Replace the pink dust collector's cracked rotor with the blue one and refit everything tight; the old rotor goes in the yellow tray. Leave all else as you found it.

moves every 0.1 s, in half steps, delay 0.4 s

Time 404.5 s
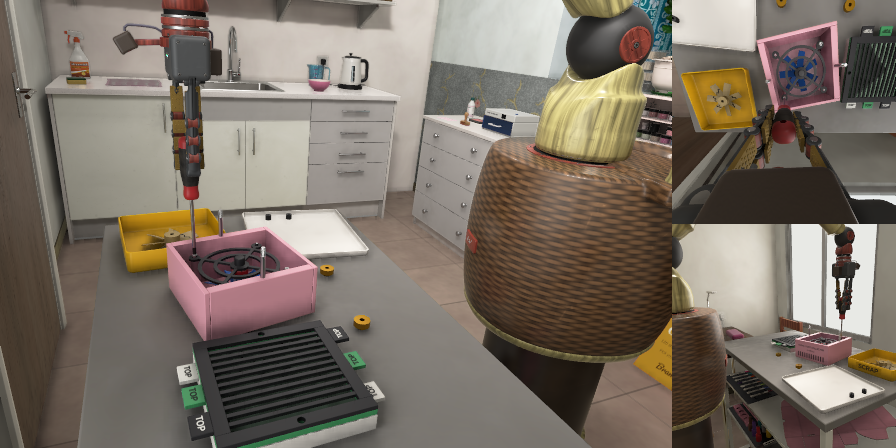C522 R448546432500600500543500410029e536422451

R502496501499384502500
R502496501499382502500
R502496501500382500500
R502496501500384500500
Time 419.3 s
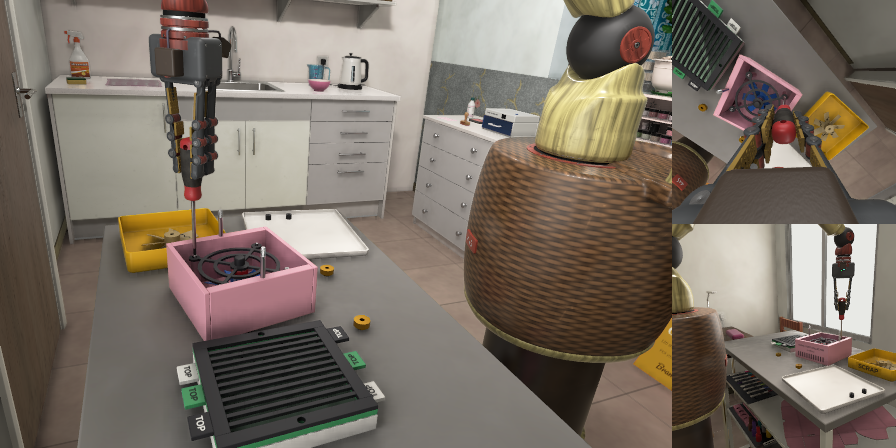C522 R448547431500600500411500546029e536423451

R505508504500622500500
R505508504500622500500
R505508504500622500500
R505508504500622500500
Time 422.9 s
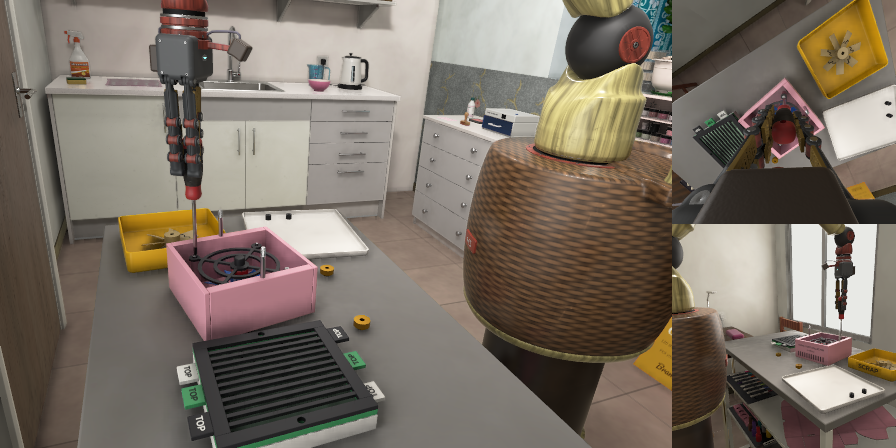C522 R448546431500600500495500600029e537422451

R505496504500384500500
R503496503500382500500
R503498503500382500500
R503498503499384502500
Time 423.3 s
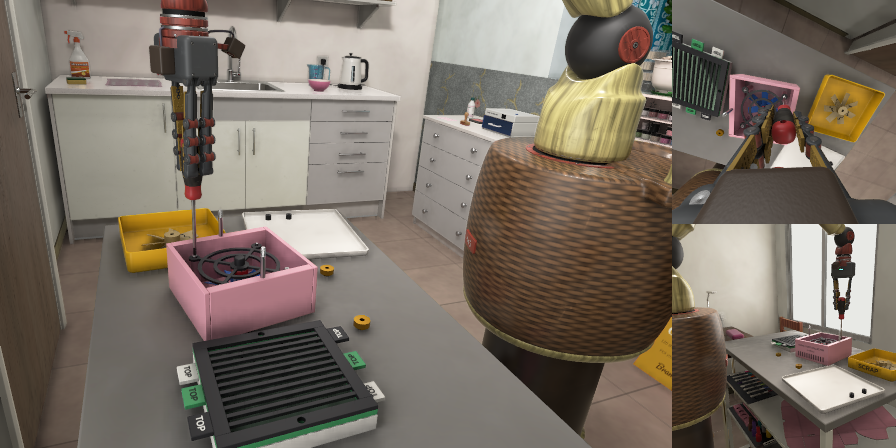C522 R448546431500600500420500560029e537422451

R504498502499392502500
R503502503500432500500
R503508503500474500500
R503508503
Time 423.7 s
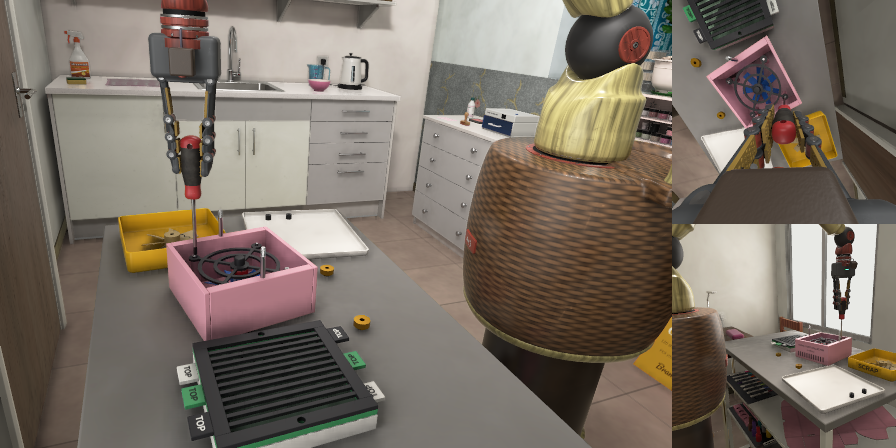C522 R448546431500600500403500476029e537422451

R504508502
hold
hold
R504508502500552500500
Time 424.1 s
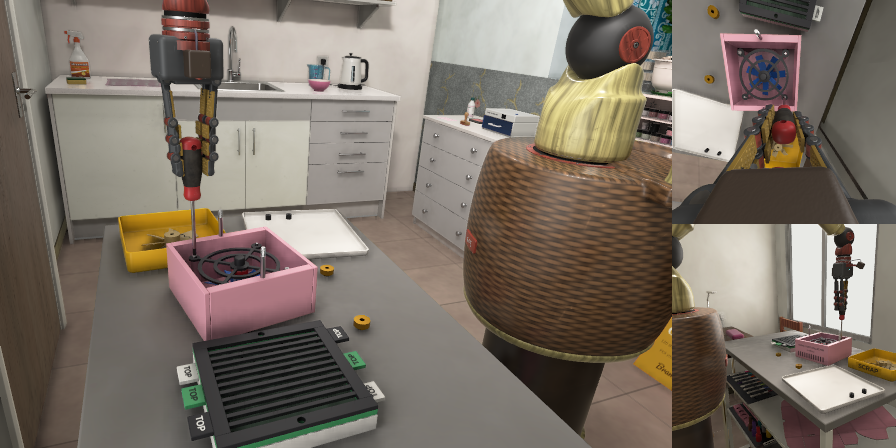C522 R448547432500600500421500438029e537422451

R504508502500602500500
R504508502500620500500
R504508502500620500500
R503508503500622500500
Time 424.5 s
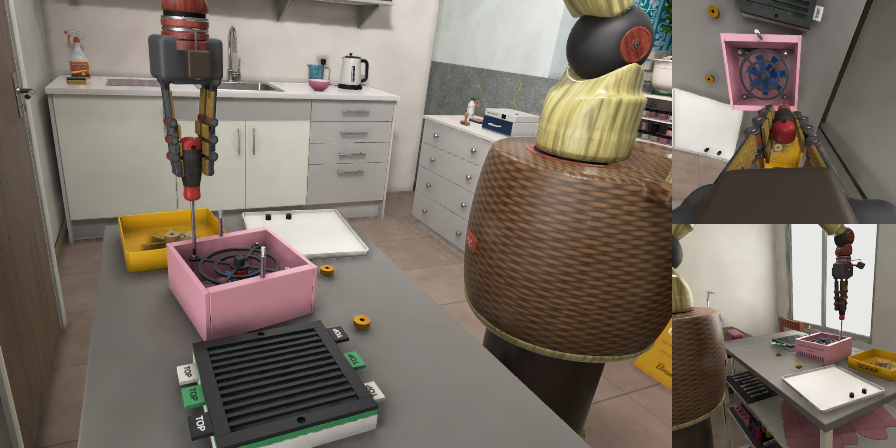C522 R448547431500600500419500442029e536423451

R503508503500622500500
R503508503500622500500
R503508503500622500500
R505508504500622500500
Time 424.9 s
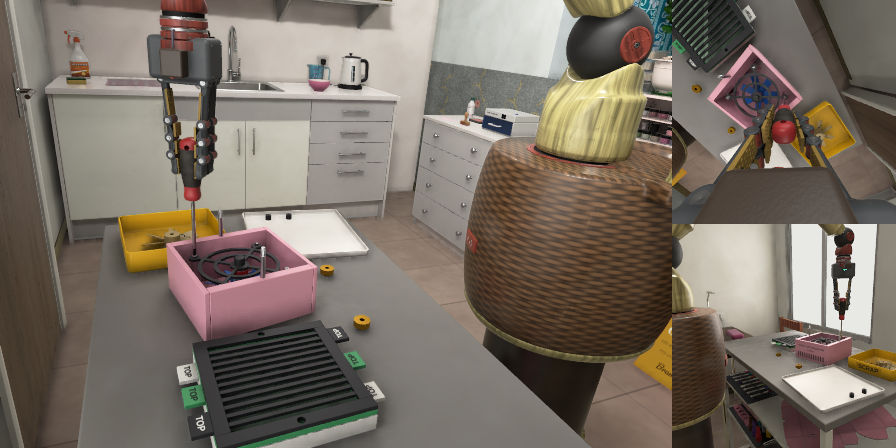C522 R448547431500600501403500525029e536423450

R505508504500622500500
R505508504500622500500
R505508504500622500500
R505508504500622500500
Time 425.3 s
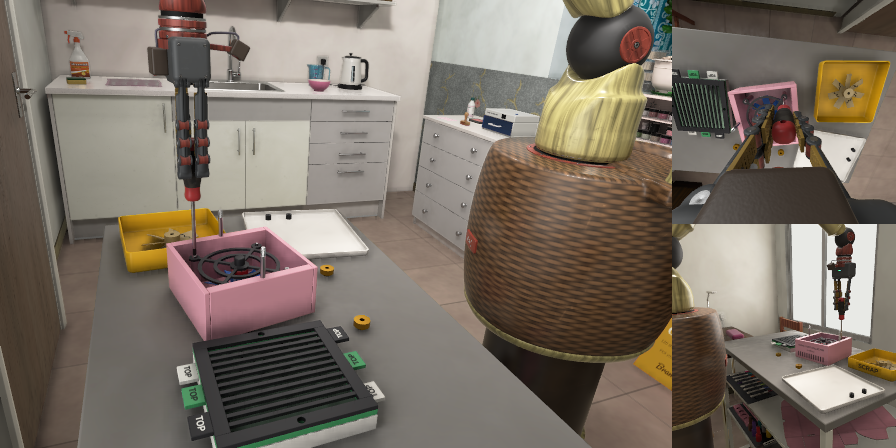C522 R447547431501600500460500592029e536423451

R505508504500620500500
R505508504500620500500
R505508504500622500500
R505508504500622500500
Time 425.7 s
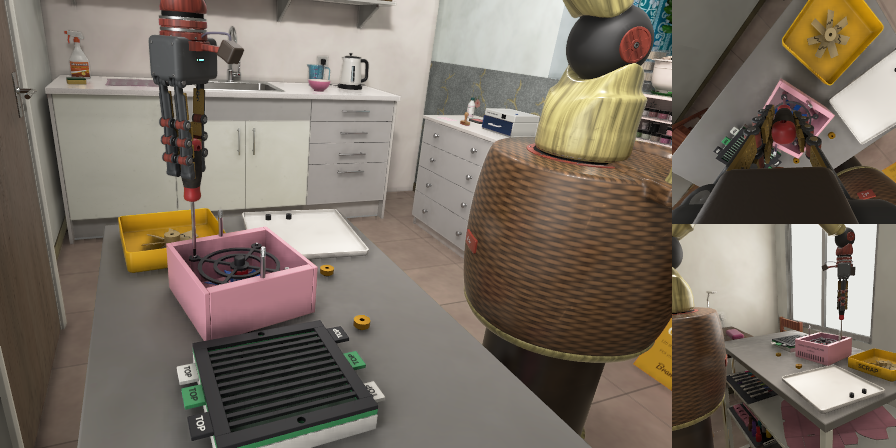C522 R447547431500600500547500589029e536423451

R505508504500622500500
R505510504500622500500
R506510502500618500500
R501496503500466500500
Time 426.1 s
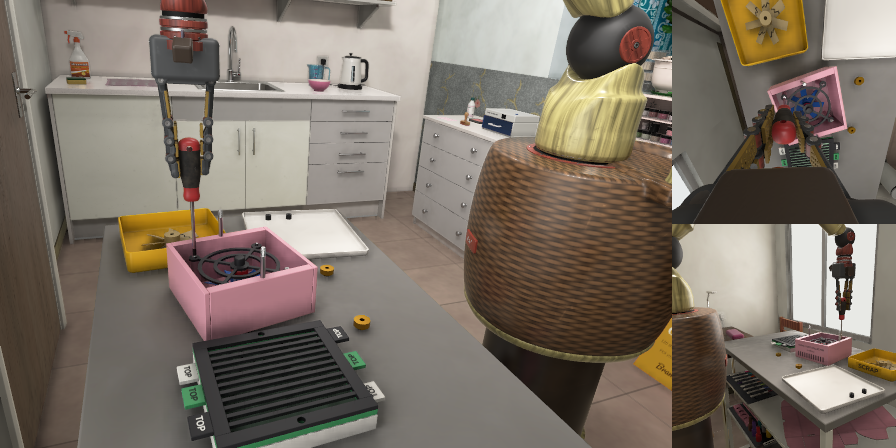C522 R447547432500600500598500519029e536423451

hold
hold
hold
R506496502
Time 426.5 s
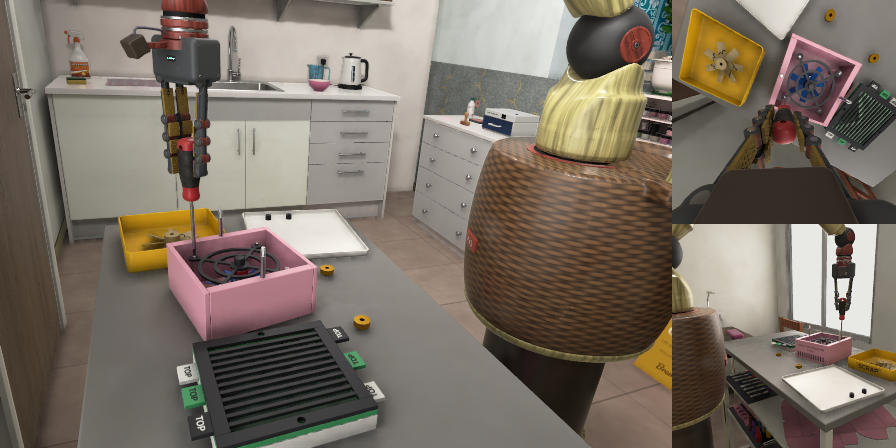C522 R448547432500600500584500446029e536423451

R506496502499508502500
R503498503500526500500
R501498503500542500500
R503500503500550500500
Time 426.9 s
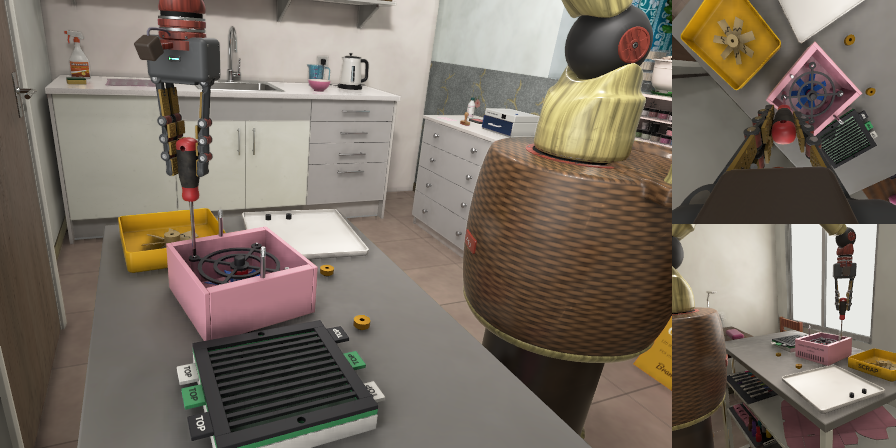C522 R447547432501600500598499479029e536423451

R503500503500544500500
R503500503500526500500
hold
hold
